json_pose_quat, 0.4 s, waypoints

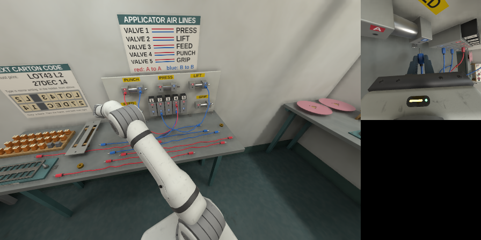R 772 50 101, 27 -76 -60, -22 -65 73, 15. Base. Head -29 37. Camera 0 108 601, 70 -39 -60, -49 -87 0
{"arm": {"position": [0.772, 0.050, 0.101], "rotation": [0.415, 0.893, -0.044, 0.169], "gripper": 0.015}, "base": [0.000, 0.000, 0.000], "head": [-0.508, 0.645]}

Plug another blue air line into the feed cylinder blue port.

{"arm": {"position": [0.786, 0.046, 0.100], "rotation": [0.409, 0.896, -0.044, 0.167], "gripper": 0.000}}
